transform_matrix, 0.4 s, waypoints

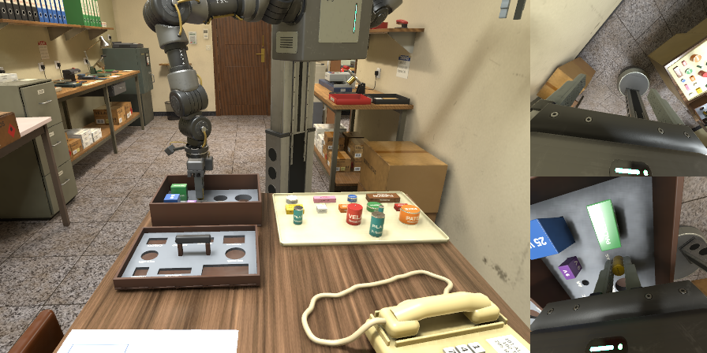R 159 -611 47, 0 0 -100, -83 56 0, 19. L 538 377 567, 0 0 -100, 0 -100 0, 110. Base. Camera 1045 -1031 489, -74 56 -37, 60 80 0
right matrix: -0.563 -0.827 -0.004 0.159 -0.827 0.563 0.002 -0.611 0.001 0.005 -1.000 0.047; gripper: 0.019
left matrix: 1.000 0.000 0.000 0.538 0.000 -1.000 0.000 0.377 0.000 0.000 -1.000 0.567; gripper: 0.110
base: 0.000 0.000 0.000

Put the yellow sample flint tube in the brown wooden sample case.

right matrix: -0.563 -0.826 -0.003 0.159 -0.826 0.563 0.002 -0.611 0.000 0.003 -1.000 0.043; gripper: 0.030
left matrix: 1.000 0.001 -0.001 0.538 0.001 -1.000 0.000 0.377 -0.001 0.000 -1.000 0.567
